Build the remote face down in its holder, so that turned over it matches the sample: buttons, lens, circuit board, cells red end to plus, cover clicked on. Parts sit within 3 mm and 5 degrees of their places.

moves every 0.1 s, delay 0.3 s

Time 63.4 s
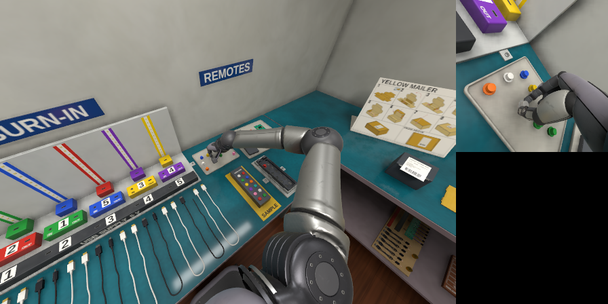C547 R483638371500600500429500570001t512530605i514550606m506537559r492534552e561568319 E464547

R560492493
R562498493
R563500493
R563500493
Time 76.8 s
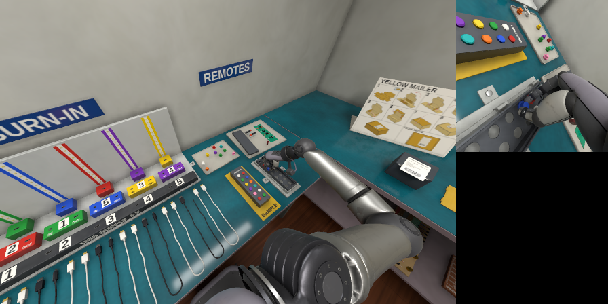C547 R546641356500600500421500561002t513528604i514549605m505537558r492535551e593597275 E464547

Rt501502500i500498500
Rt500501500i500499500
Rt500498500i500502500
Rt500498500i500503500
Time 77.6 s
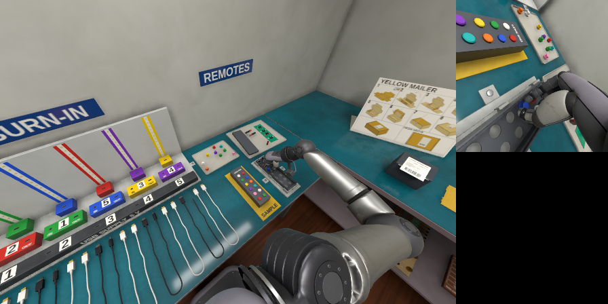C547 R546641356500600500421500561006t513526604i514551606m505537558r492535551e593597275 E464547

R499496500
R499488500
R495480502i499501500m500500501r500500501
R487473505m500500502r500499502
R474474511500504500500r500499503
R458481518500510500500m500500502r500499503
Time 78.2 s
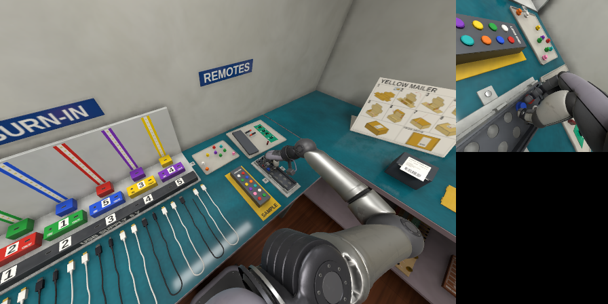C547 R546638356500600500421500561006t513526604i513552606m505537558r492535551e593596275 E464547

R445489524500518500500m500500502r500500502
R439495527500525500500
R436498527500529501500m500500502
R435499527501531501500
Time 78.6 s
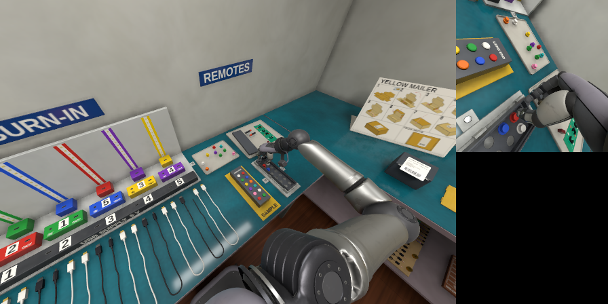C547 R534631362501600500427501569007t513526604i513553606m505537560r492534555e591590285 E464547

R437501527501529501500
R439503526501524501500
R448508522501517501500
R461514516
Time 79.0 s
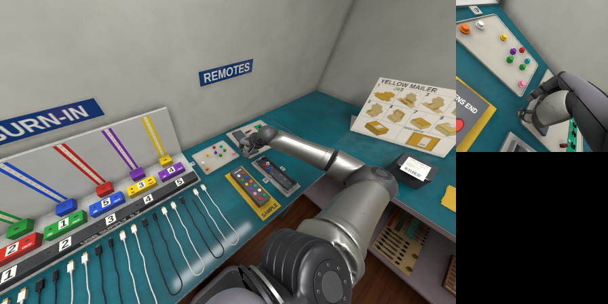C547 R513631371501600500454501589007t513526604i513553606m505537562r492534555e581577303 E464547

R476515509
R489510504
R496504501
R499500499500500500500
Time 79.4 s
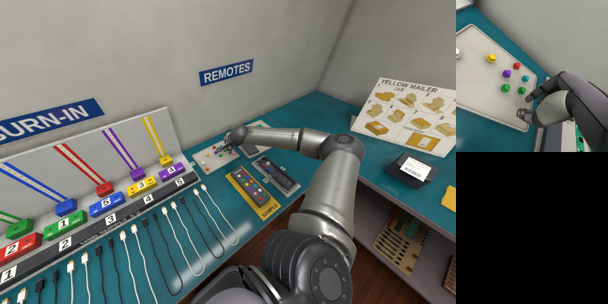C547 R499635377500600500468500595007t513526604i513553606m505537562r492534555e567568316 E464547

hold
R499499499
R499499501
R497499512
R495499523
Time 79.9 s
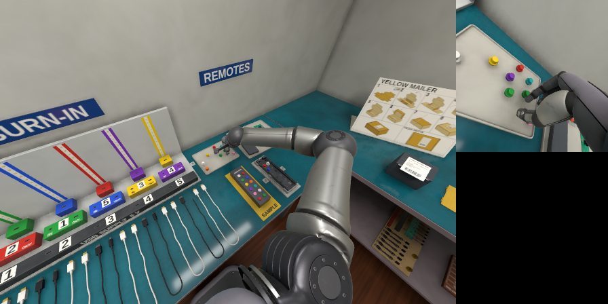C547 R497636378500600500468500595007t513526604i513553606m505537562r492534555e565568316 E464547

R494499529
R494499528
R496498519
hold
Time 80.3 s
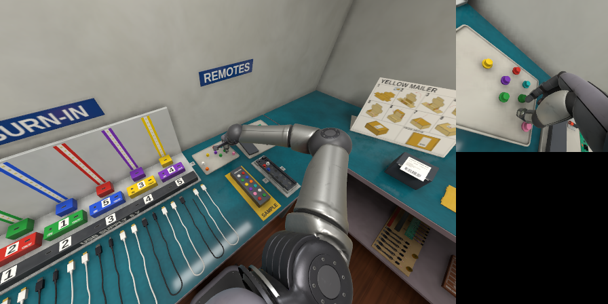C547 R496636384500600500468500595007t513526604i513553606m505537562r492534555e561567319 E464547

hold
hold
hold
hold
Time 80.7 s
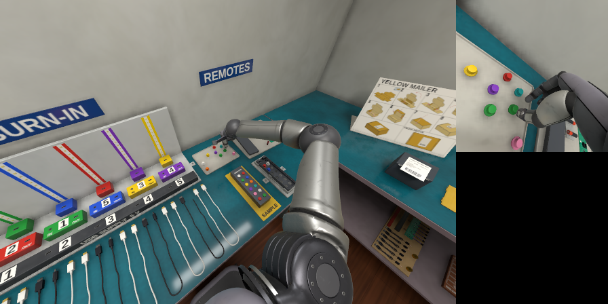C547 R495636389500600500468500595007t513526604i513553606m505537562r492534555e557566321 E464547

hold
hold
R500499498
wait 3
R500507499t500497500i500502500
R500515499
R500519499
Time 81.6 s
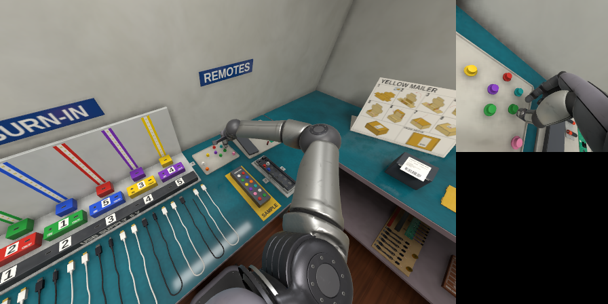C547 R495636389500600500468500595007t513526604i513553606m505537562r492534555e557566320 E464547

R500518499
R499512499
hold
hold
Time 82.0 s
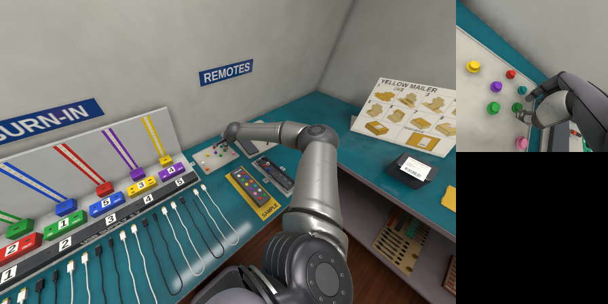C547 R496641389500600500468500595010t513523604i513555606m505537562r492534555e556568321 E464547

hold
hold
Rt500506500i501494500
hold
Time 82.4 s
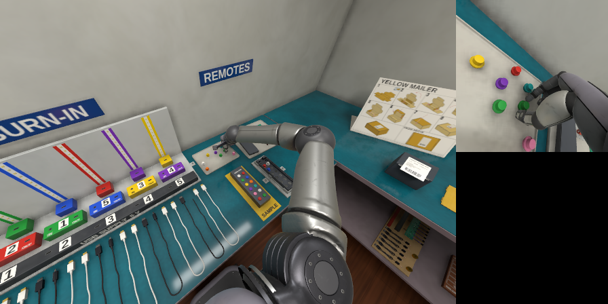C547 R495643389500600500468500595010t513523605i513555606m505537562r492534555e555568322 E464547

Ri501493500
Rt500502499i500496499
Rt500504499i500495498m500500498r500500499
Rm500500497r500500498
R502492498t501506499i501494499r500500497
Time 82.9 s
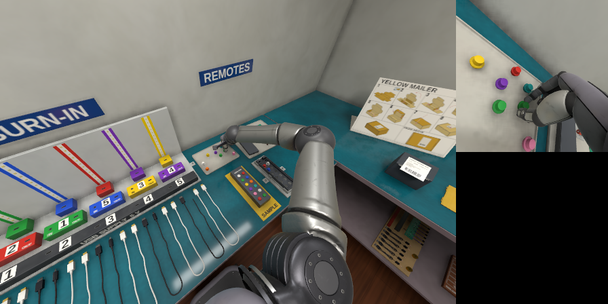C547 R495643389500600500468500595004t513527605i513550606m505537562r492534555e555568322 E464547

R505478496i501495499m500500497
R515467491r500501498
R531464483
R546472475
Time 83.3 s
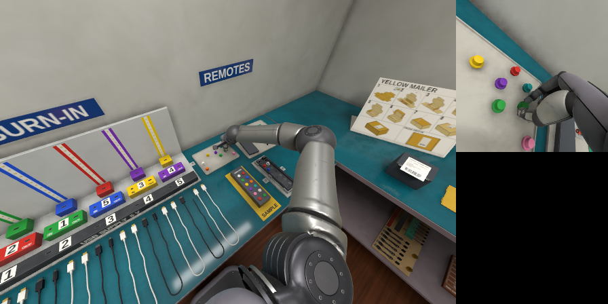C547 R496641388500600500468500595003t513528605i513549606m505537559r492534552e557568321 E464547

R555484469
R559494467
R560499466
R561500466e542550441
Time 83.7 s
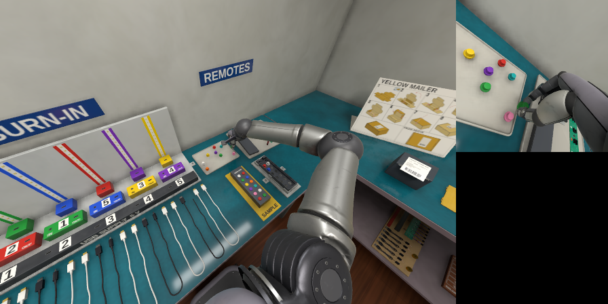C547 R510631382500600500468500595003t513527605i514548606m505537558r492535551e573570311 E464547

R562500466e533546439
R562500466
R561502467
R552507472
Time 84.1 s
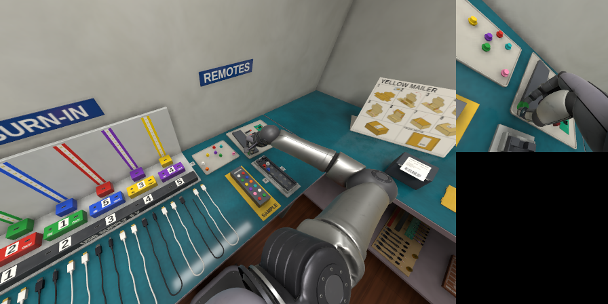C547 R530631370499600500468499595003t513527605i514548606m505537558r492535551e588587292 E464547

R539514479
R524515487
R511510494
hold
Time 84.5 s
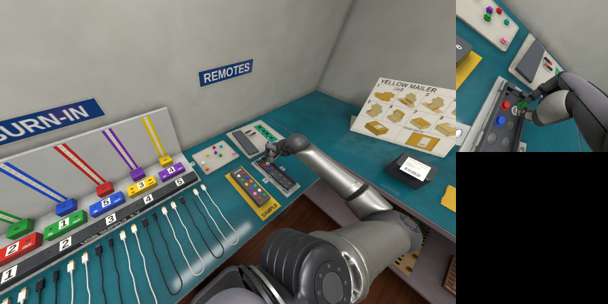C547 R549633361500600500468500595003t513527605i514548606m505537558r492535551e593596274 E464547

hold
hold
R499500500
hold
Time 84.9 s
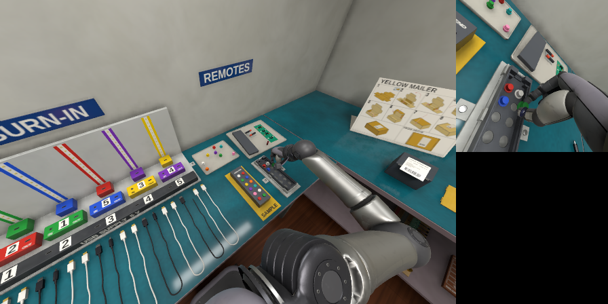C547 R552636359500600500468500595003t513527605i514548606m505537558r492535551e594597271 E464547

hold
R498500500
R498500501
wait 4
R498505501
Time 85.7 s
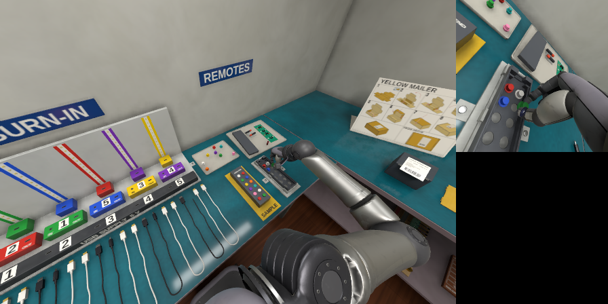C547 R552636359500600500468500595003t513527605i514548606m505537558r492535551e594597271 E464547

R497511502
R498515502
R498514501
R499509500
hold
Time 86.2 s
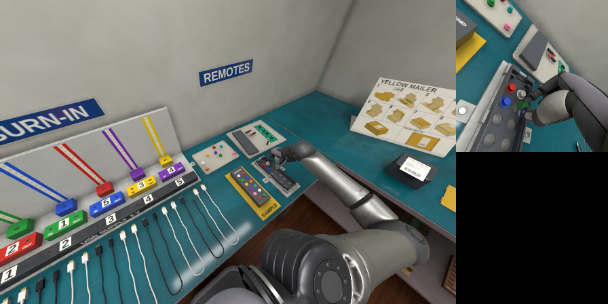C547 R551639360500600500468500595003t513527605i514548606m505537558r492535551e594597272 E464547

hold
hold
Rt500503499i500498499
Rt500499500i500499500
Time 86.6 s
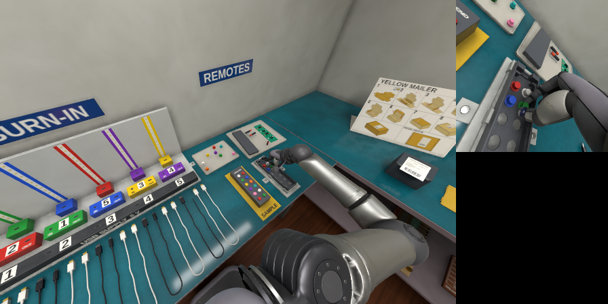C547 R551641360500600500468500595003t513527605i514548606m505537558r492535551e594597272 E464547

Rt500498500i500501500
Rt500497500i500503500
Rt500497500i499504500
hold
Ri499503500
